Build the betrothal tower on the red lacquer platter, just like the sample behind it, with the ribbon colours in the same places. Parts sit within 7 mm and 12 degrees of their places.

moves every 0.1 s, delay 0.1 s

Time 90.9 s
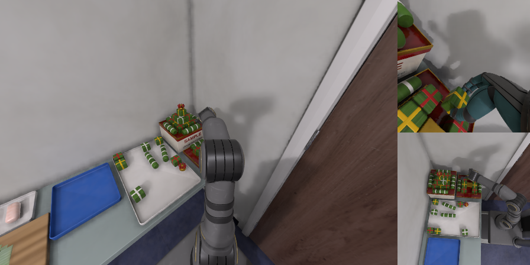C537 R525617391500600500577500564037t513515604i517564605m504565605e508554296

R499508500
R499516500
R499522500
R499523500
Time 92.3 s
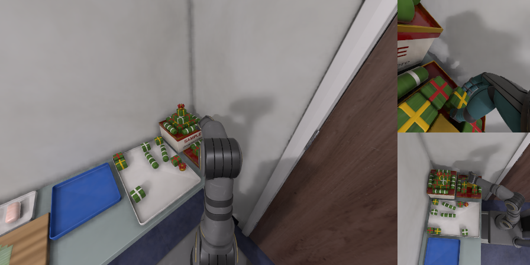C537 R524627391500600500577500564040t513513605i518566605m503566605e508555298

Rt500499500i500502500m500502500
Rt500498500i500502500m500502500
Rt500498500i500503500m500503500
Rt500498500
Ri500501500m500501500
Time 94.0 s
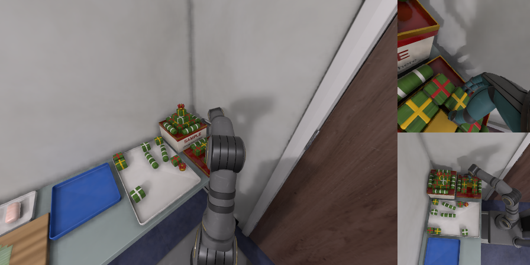C537 R523628394475595480572532562046t513510605i517569605m504569605e514559308

hold
hold
hold
R501498501i500501500m500501500
R501494502
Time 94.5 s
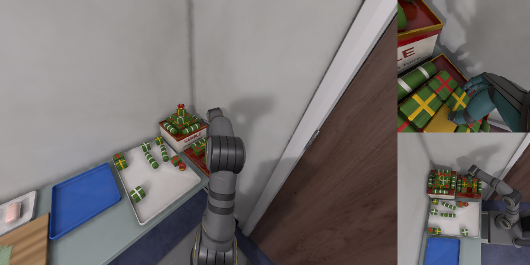C537 R521626388475595479573532561047t513509605i517569605m504569605e512557303

R501483501
R498472497
R487469483500502500500t500499500
R474473467501504499500
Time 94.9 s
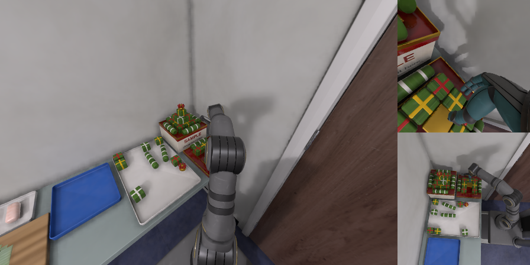C537 R523622392475595479572532561048t513509605i517570605m504570605e514559307

R463481453501505499500
R458487447501506499500
R454492447501507498500
R450494449501507498500
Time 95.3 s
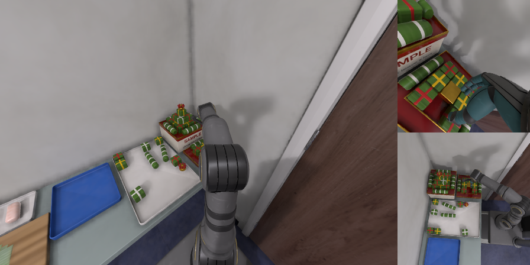C537 R510614374475595482576531557049t513509605i517570605m504570605e508552289

R446493455501508497500
R441493462502508495500
R436492476503509493500
R433492490504510491500
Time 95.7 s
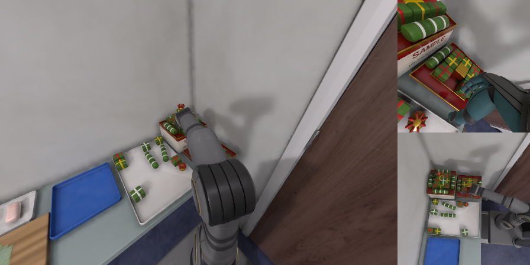C537 R492612360478597487582526550049t513508605i517570605m504570605e506550276

R434492510505509490500
R437494526505509489500e482514561
R440500537505508489500e475524572
R442507543505507490500
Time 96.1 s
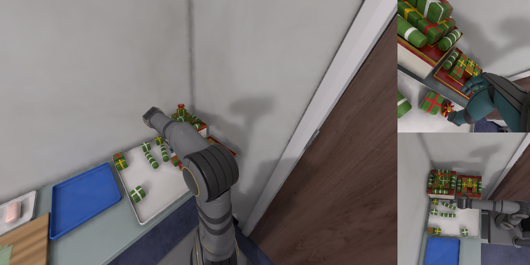C537 R469609364490599495590511541049t513508605i517570605m504570605e500553293

R446519543505506492500
R451528540504504493500
R461534532503503495500
R472533524
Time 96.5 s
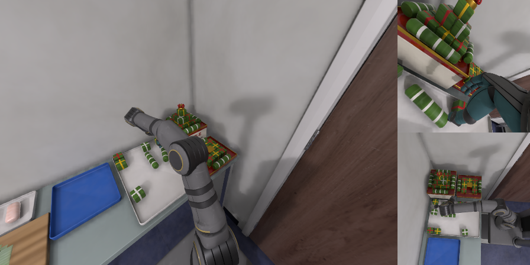C537 R452616377499600499593501536049t513508605i517570605m504570605e486568312

R484523514
R493512507
hold
R500501501
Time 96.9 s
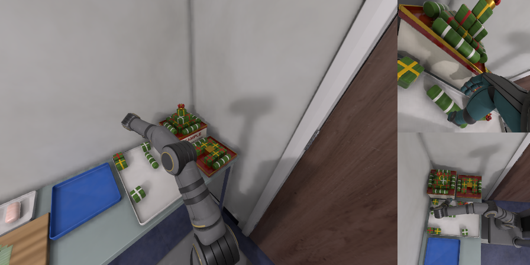C537 R451623386500600500593500536049t513508605i517570605m504570605e485574321

hold
hold
R501510500t500501500i500499500
R501521500t500506500i500496500m500498500
R501528501t500502500i500498500
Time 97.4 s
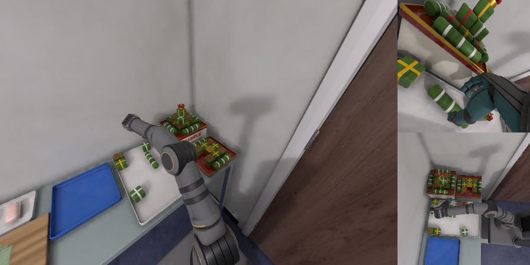C537 R448624381500600500593500536048t513509605i517569605m504570605e482573316

R500528500t500504500i500497500
R500519500t500509499i500494500m500496500
R500510500t499500500i501500500m500499500
Rt500498500i500501500
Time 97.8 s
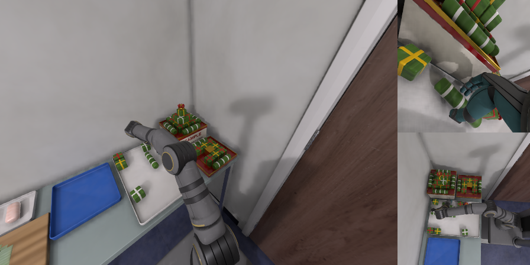C537 R451633386500600500593500536036t513516604i518564605m504566605e485575322

Ri500503500
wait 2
Rt500506500i500494500m500495500
Rt500512500i500489500m500489500
Rt500512500i500488500m500488500
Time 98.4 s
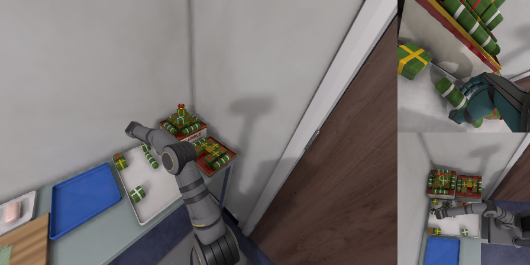C537 R448633381500600500593500536041t513513605i518566605m504566605e482574317

Rt500503500i500497500m500497500
Rt500504498i500498499
Rt501509497i500496498m500500499
Rt501512497i500493498m500497499
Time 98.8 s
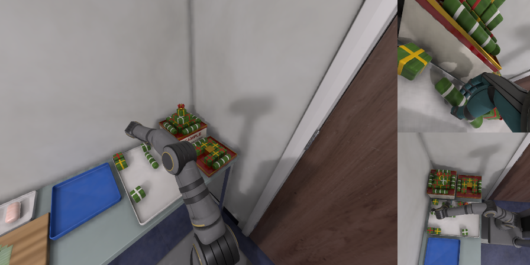C537 R448633381500600500593500536027t513520604i518559605m504560605e482574317

Rt501510498
R500492500t501510498i500492499m500496499
R500479500m500496499
R501461500i499492498
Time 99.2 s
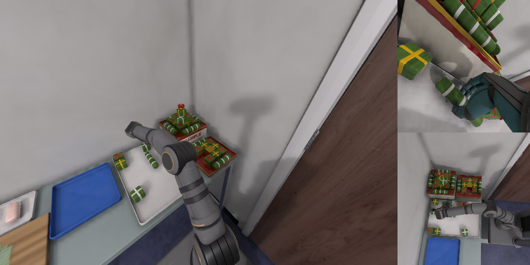C537 R451632386500600500593500536024t513522604i518558605m504559605e485574322

R502445499t501511498i499492498m500496499
R509439494e506488491
R519440485500499500500e518476484
R532453476500497500500
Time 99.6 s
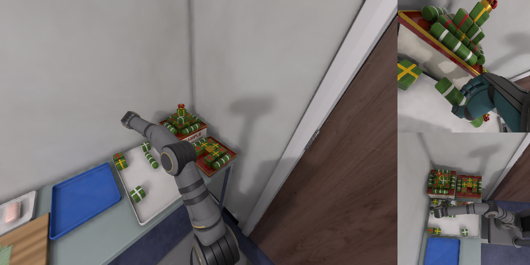C537 R452615385500600500593500536024t513522604i517557605m504558605e487570318

R543470466500496501500
R551487460499495501500
R556498456499495501500
R558503456499495501500
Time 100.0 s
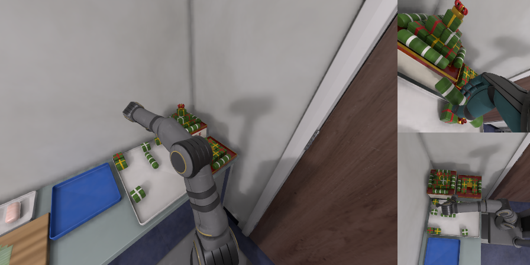C537 R466606374498600500591501541024t513522604i517557605m504558605e500556302

R560505458498495501500
R562506464498495502500
R565507471497494503500
R567508484497494504500
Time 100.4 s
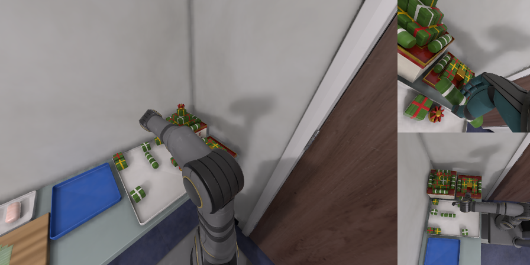C537 R483607356497600499589503546024t513522604i517557605m504558605e504550273

R568510498496493506500
R565511516495493507500
R560511532494493508500
R553510546494493508500
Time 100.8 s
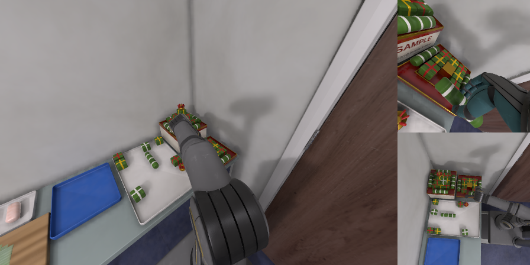C537 R504610356490599494584512553024t513522604i517557605m504558605e506550268

R545510555494494508500
R540510561494495508500
R536511564494495508500
R535511565494495508500
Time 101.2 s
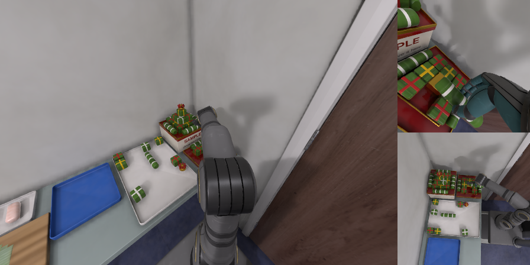C537 R519613373481597485579524557023t513522604i517557605m504558605e509551288

R533511566494495508500
R530514559495496507500
R524518548497497506500
R515518532499498504500
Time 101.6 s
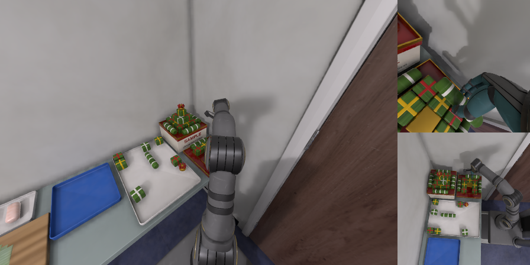C537 R530617392473594477573535559023t513522604i517557605m504558605e514562310

R507512518
hold
hold
hold
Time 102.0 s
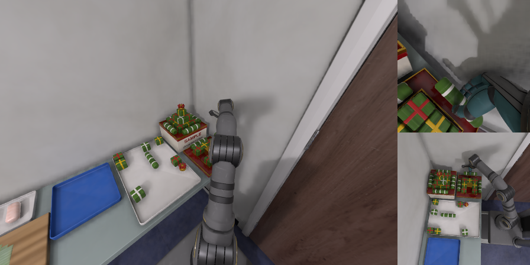C537 R533621398471593477571537559023t513522604i517557605m504558605e516565314

hold
R499507501t500511497
R498513500
R497518499498499501500
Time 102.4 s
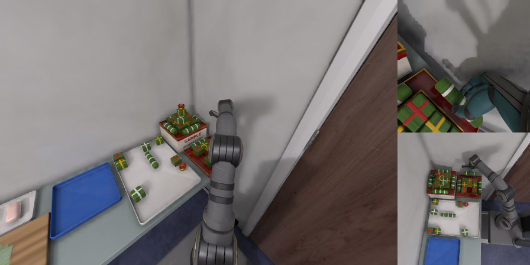C537 R533622399472593478572536560023t513522604i517557605m504558605e516565314

R497518498
R497516498
R497514499
R498509499
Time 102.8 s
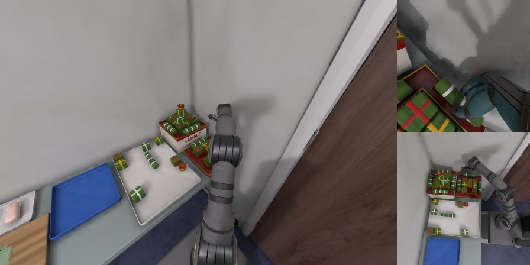C537 R533629402472593476571537560023t512522604i517557605m504558605e517567318

hold
hold
hold
hold
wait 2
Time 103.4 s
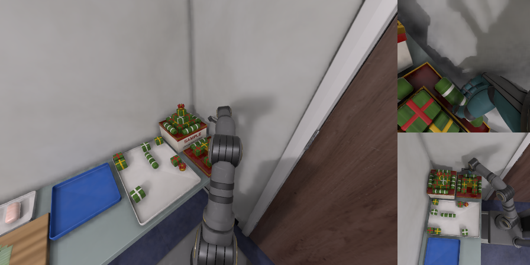C537 R532631402471593476570538560023t512522604i517557605m504558605e517567319

R499499500
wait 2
Rt500505499i500496499m500498499
R500500500t500501500i500499500m500499500
Rt500499500i500501500m500501500
Rt500499500i500502500m500502500
Rt500498500i500502500m500503500
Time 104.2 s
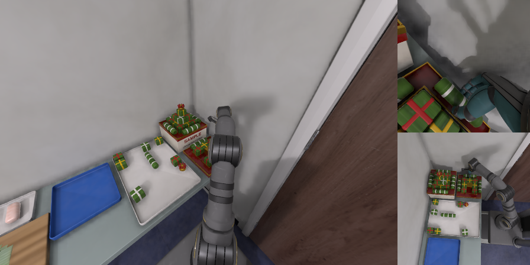C537 R532631402471593476570538560027t512520605i518559605m504560605e517567318

Ri500502500
Rt500498500i500501500m500501500
hold
R500494500
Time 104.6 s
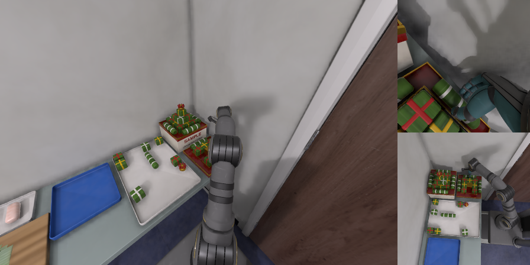C537 R531629397471593476571538560031t512518605i518561605m504561605e515565314

R501485501
R502476502
R502471502
R501475502
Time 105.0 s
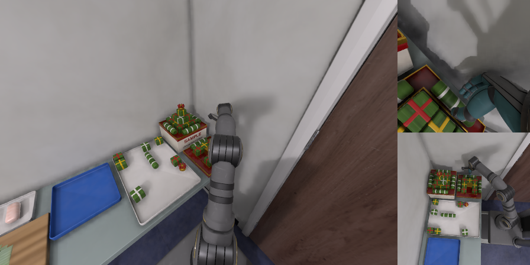C537 R532623398471593476571537560031t512518605i518561605m504561605e515565314

hold
hold
R500498500
hold
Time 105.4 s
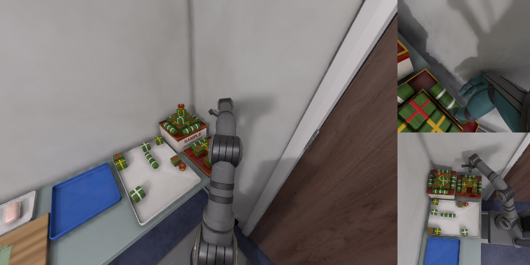C537 R532619398471593476571538560031t512518605i518561605m504561605e515565314

hold
R487496493502499498500t501495500i500506500m500505500e497490487
R473492485504497495500t501490500i500510500m500509500
R455487475506495493500
R444484468508493491500t500494500
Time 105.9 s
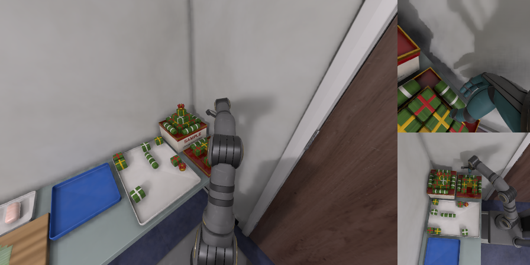C537 R528619400475594478571534562043t513512605i518567605m503567605e516564315

R438483464509493491500
R437482461509492491500
R438482459508492492500
R439481458507492493500
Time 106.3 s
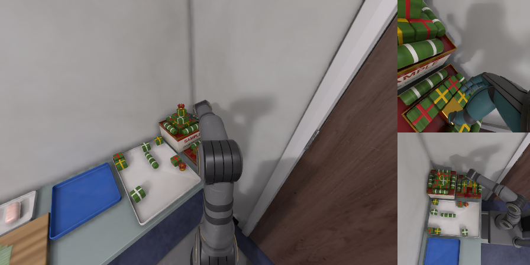C537 R505612382487598487568518571050t513508605i518570605m503570605e506552290

R440482457506492493500
R441482456506492494500
R442482455505492495500
R444481453505492496500
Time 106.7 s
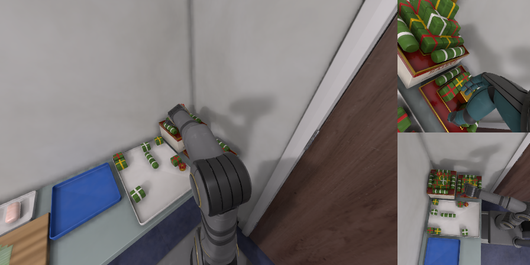C537 R488606370495600494563508578050t513508605i518570605m503570605e505550280

R445482452504493497500
R446482451503493498500
R447482450502493498500
R449482451501492499500
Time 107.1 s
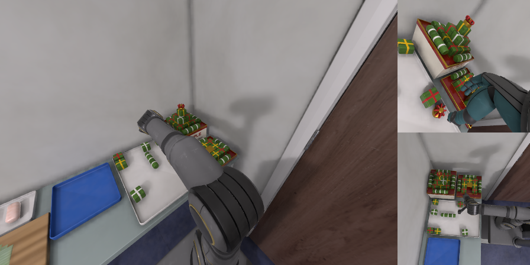C537 R468600352499600499555501583050t513508605i518570605m503570605e506550269

R456484456501493499500
R465488464500494500500
R478492477
R489496488
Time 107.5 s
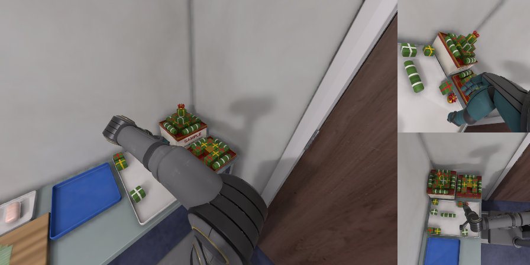C537 R455595339500600500549500587050t513508605i518570605m503570605e507550267

hold
R499500500
hold
hold
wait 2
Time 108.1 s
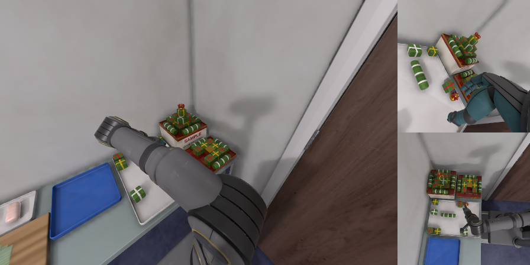C537 R454595338500600500549500587050t513508605i518570605m503570605e507550267

R501500502
hold
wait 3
R500498501
R500491501e498492498
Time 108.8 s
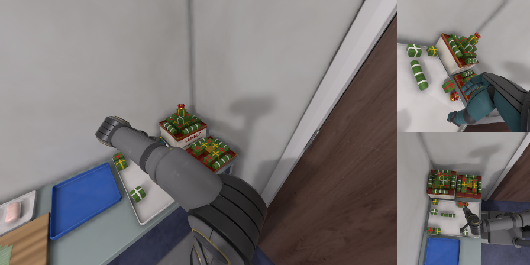C537 R454595338500600500549500587050t513508605i518570605m503570605e507550267

R500482501e498483498
R500473501e499475499
R500468501e500472500
R500468501e500472500
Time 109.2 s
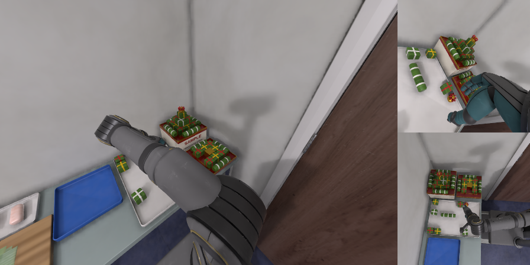C537 R460595342500600500548500588050t513508605i518570605m503570605e513552271

R500473501e500472500
R500482501e500476500
hold
hold
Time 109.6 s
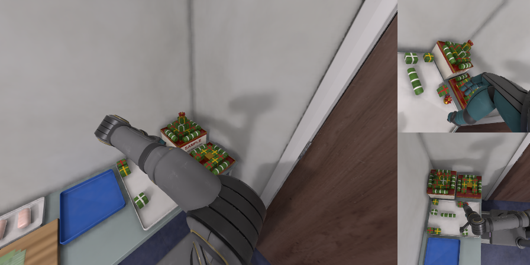C537 R457597347500600500548500588050t513508605i518570605m503570605e509553275

hold
hold
B501500500
B507500501
B517499503
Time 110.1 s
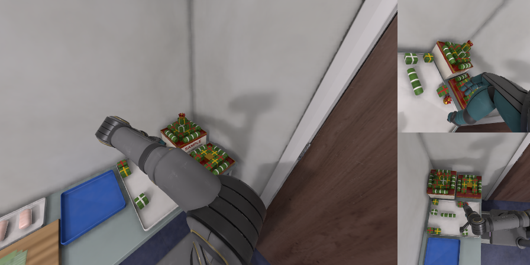C536 R455596342500600500548500588050t513508605i518570605m503570605e507551271

B521498503
R499500503500500499500 B514499502
hold
hold
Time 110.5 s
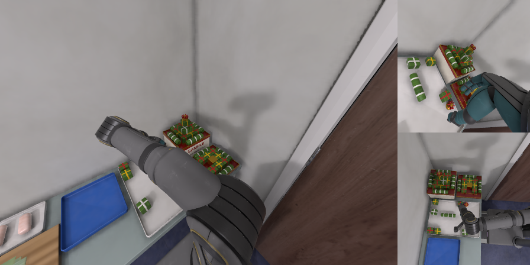C537 R457595342500600499549500587050t513508605i518570605m503570605e509549269

hold
hold
hold
hold
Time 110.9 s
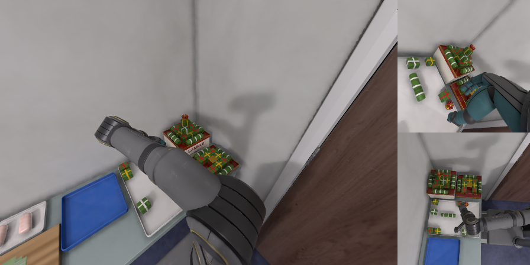C537 R457594341500600500549500587050t513508605i518570605m503570605e509550269

R498502502500495500500t500499500i500502500m500502500
R496504503500490500500
R494506505500483500500
R492507506500479500500t500499500
R491508507500476500500
